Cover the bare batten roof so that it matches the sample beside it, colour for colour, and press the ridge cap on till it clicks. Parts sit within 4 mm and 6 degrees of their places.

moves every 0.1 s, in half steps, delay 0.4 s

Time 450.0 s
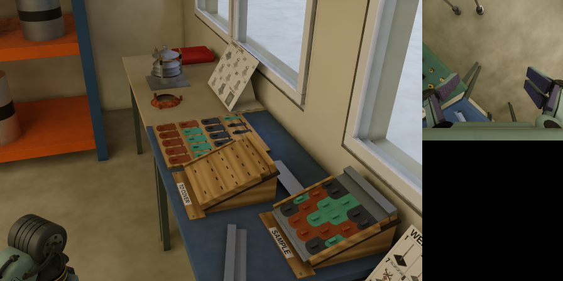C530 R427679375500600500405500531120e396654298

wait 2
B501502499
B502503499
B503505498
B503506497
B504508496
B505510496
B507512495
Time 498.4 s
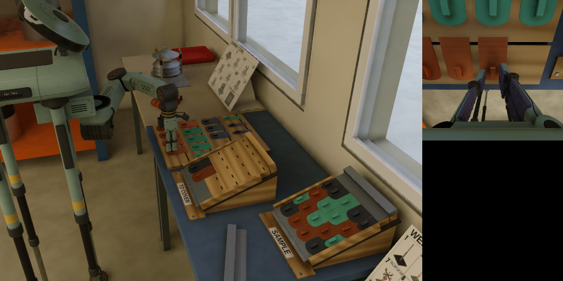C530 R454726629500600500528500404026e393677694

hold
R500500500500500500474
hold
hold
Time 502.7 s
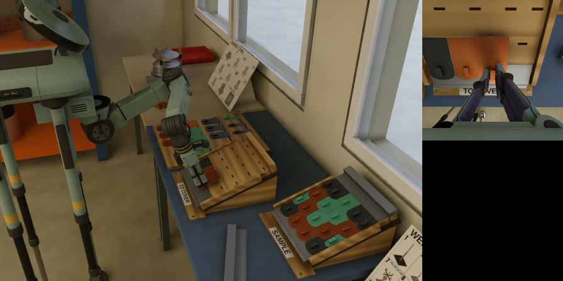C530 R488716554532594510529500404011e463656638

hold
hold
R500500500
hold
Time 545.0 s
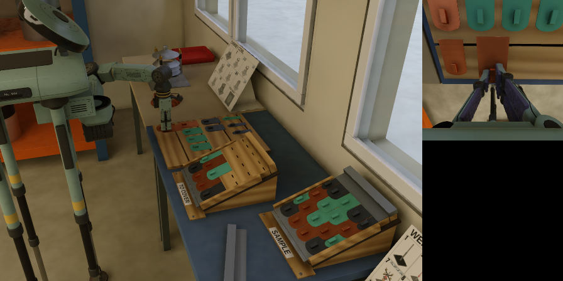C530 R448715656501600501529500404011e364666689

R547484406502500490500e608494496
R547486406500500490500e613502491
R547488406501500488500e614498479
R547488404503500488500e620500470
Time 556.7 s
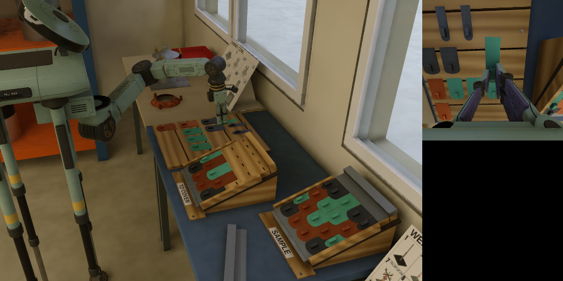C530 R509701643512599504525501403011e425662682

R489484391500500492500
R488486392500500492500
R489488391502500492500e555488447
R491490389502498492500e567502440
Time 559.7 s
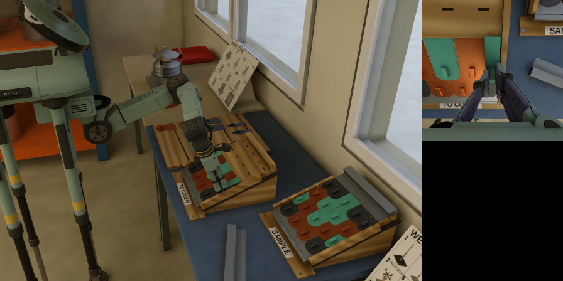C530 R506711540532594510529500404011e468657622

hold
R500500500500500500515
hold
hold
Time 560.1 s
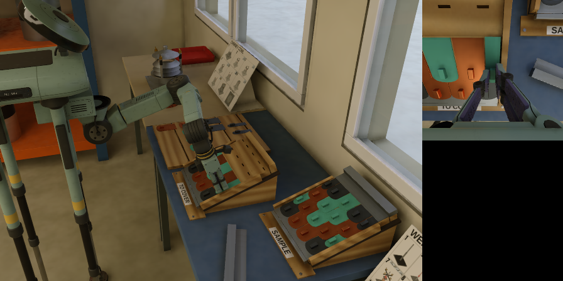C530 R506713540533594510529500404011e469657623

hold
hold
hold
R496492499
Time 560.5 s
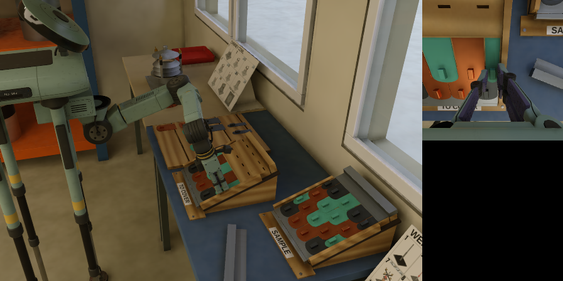C530 R506713540533594510529500404026e469657623

R492478500
R484468517
R475468544
R471474571500500502500
R468484593499500504500
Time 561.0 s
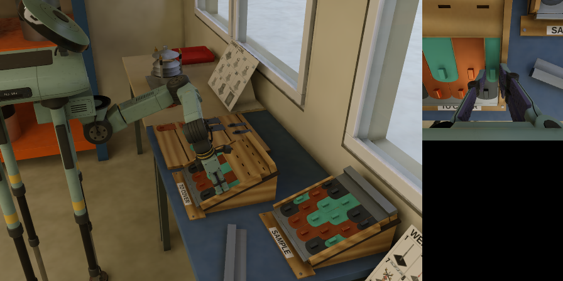C530 R506711540532594510529500404026e468656623

R468494603499500506500e458508599
R469498608498500508500e454518600
R469502608498500510500
R469504606500500510500
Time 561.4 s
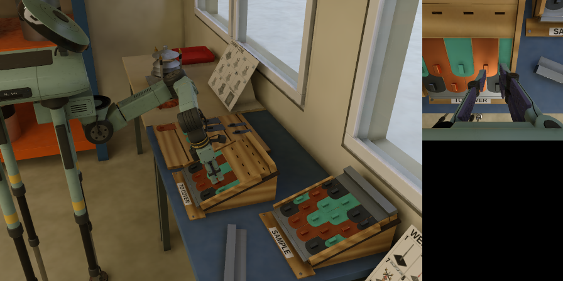C530 R501706549532594509529500404026e465653632

R471506608500500510500
R471506608498500510500
R471508608498500510500e427538577
R472510611500500510500e424540573
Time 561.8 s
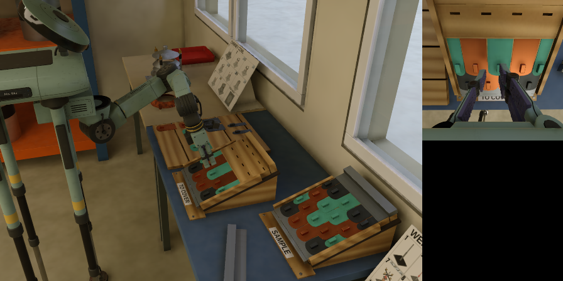C530 R494705574528596507528499404026e451657659

R473510609500500510500e412516562
R473510609498500510500e399500555
R471510606498500510500
R471512608498500510500
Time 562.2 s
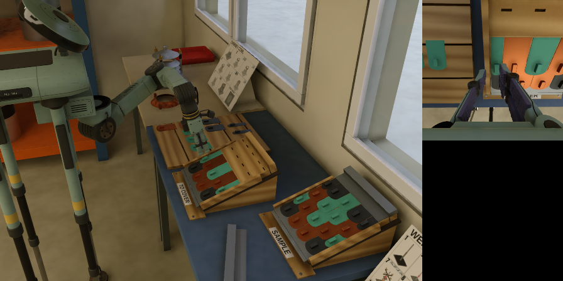C530 R487706598521598506528499404026e435665677

R473512607498500508500e405502529
R473512609500498508500e407494521
R473512607500498508500e422512517
R475516609498500510500e427518514
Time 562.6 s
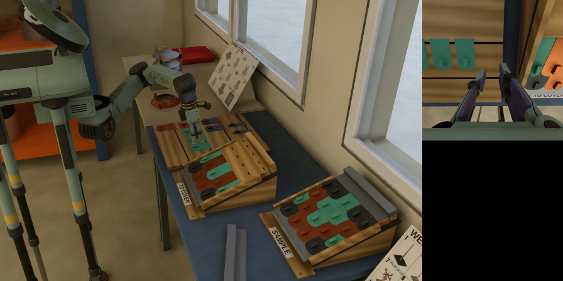C530 R482708619515599504528499404026e418666686

R473516607498500510500e429494504
R473516607500500508500e436492502
R474516605501500506500e448508502
R474520605499500506500
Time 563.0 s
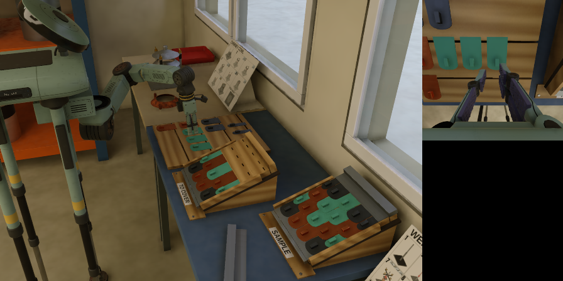C530 R476711645509600502529499404026e395670693

R477520599499500506500
R480518586
R484518570501500502500e475484494
R487520556e477476493
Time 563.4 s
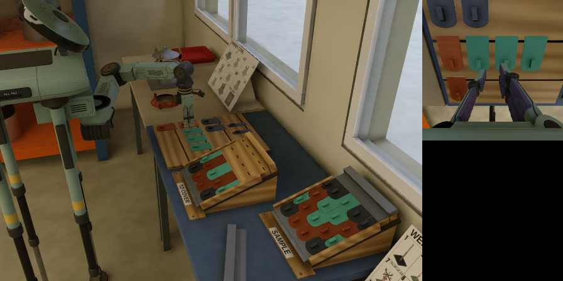C530 R471714666503600501528500404026e384670693

R491518539
R495520519
R498518508
hold
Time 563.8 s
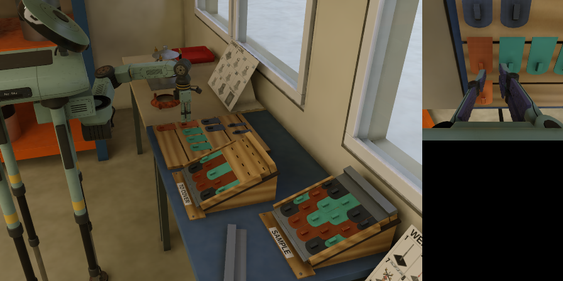C530 R467719685500600499528499404026e377672693

hold
hold
R500506498
R500514498
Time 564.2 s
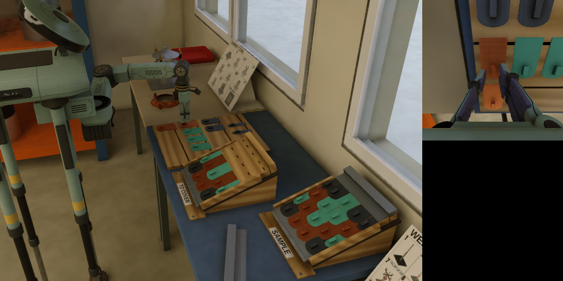C530 R465723691500600500528500404026e375672693

R500518498
R500518500
R500516500
R500510500
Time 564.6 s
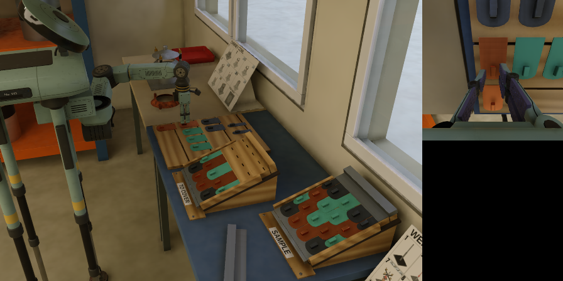C530 R465724690500600500528500404026e375672693

R500506500
hold
R500500500
hold
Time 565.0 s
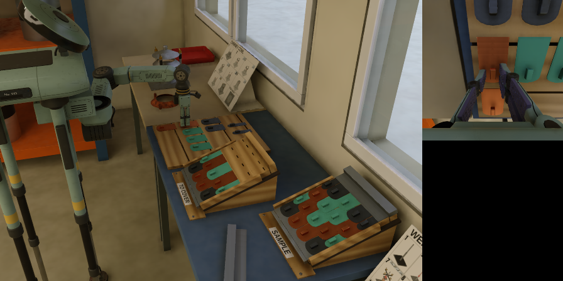C530 R465728690500600500528500404026e375674693

R500500500500500500474
hold
hold
hold
hold
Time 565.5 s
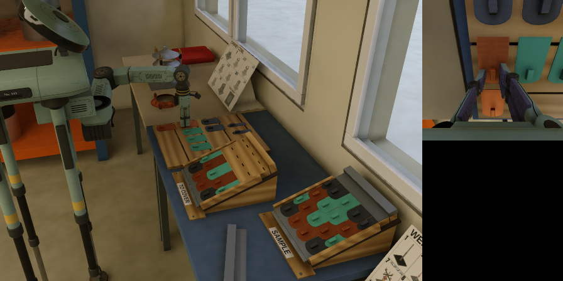C530 R465728690500600500528500404026e375674693

hold
R500498500
R500486500
R500470498
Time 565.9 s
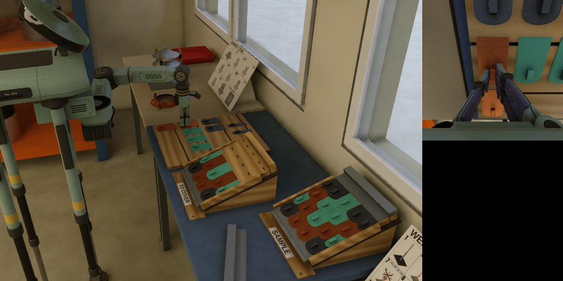C530 R465728690500600500528500404011e375674693

R505456487
R511450470
R520452441502500499500
R530462417501500496500
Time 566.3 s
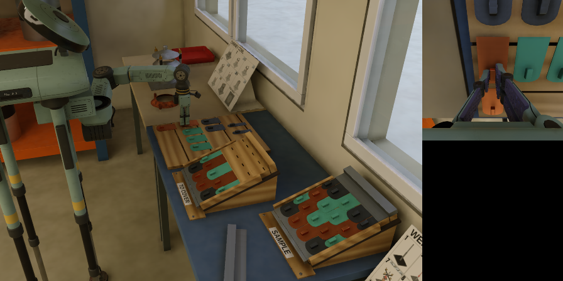C530 R465725690500600500528500404011e375672693

R534472405502500492500
R535476401502500490500
R535476401503500488500
R537478404501500488500
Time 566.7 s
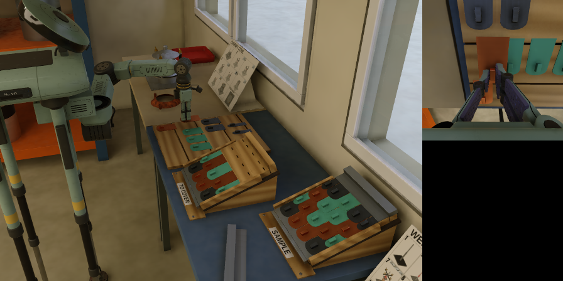C530 R469715678502600501528501404011e380666692

R537478402501500488500
R535480403503500488500e556478488
R535482401503500486500
R537484404503500488500e573492486
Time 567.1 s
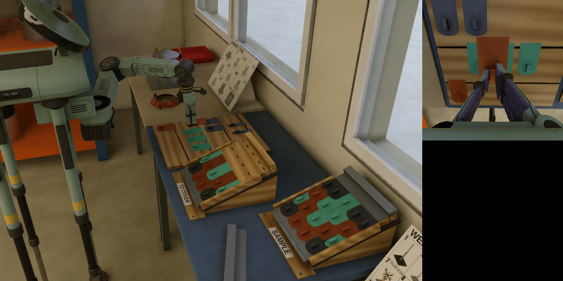C530 R476710660509600504529501404011e386662691

R537484404503500488500e584504485
R537486402503500488500e585498477
R537486402503500488500e591504472
R538486400503500486500e591500464
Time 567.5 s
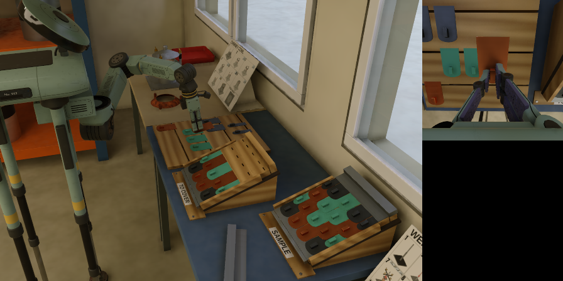C530 R484706638518598506529501404011e398656688

R539490404503500488500e584490456
R536490408502500490500e587502453
R534494417502500492500e579506453
R530500431e560496454
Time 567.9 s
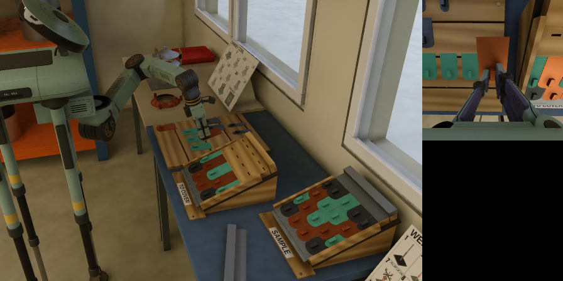C530 R491703616526596508529501404011e418656683

R525504444e546496463
R520508459499502498500
R513516478
R509516496
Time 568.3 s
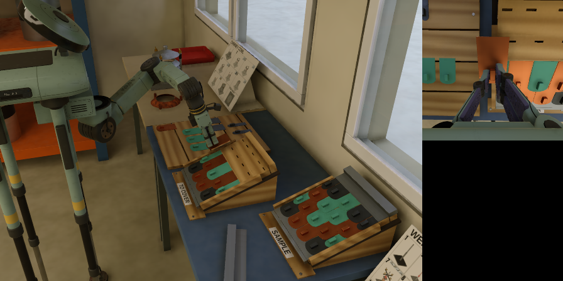C530 R500702595532594511529501404011e440655669

R504510501
hold
hold
hold
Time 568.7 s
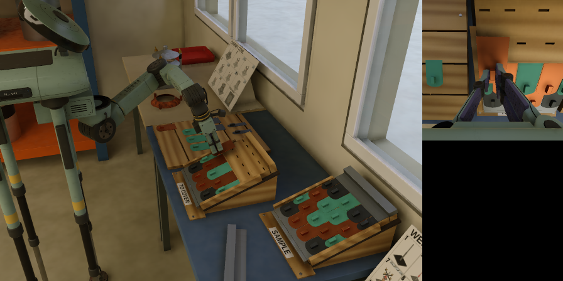C530 R503704590532594510529500404011e444655665

hold
R502504500
R504510501
R506514501
R506514501
R503512503
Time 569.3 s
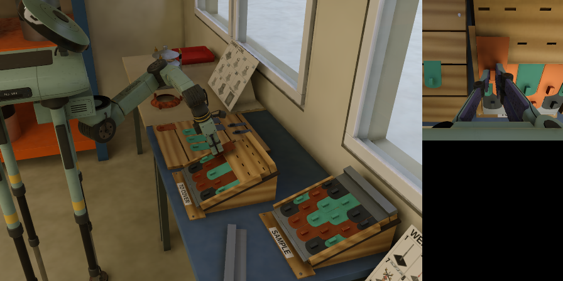C530 R503705590533594510529500404011e444656665

R503510503
hold
hold
hold
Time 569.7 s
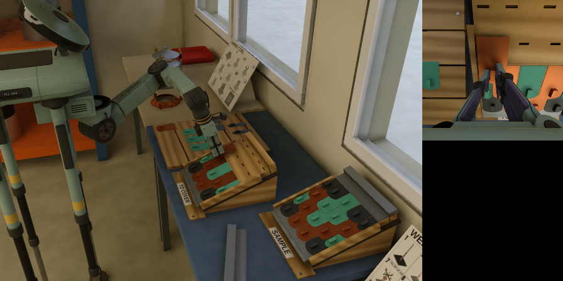C530 R504708590532594510529500404011e445658665

R500500500500500500515
hold
hold
hold
hold
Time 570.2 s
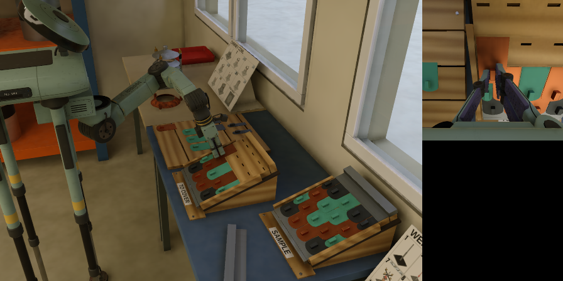C530 R505709591533594510529500404011e445658666

hold
R496492499
R493480496
R483472510
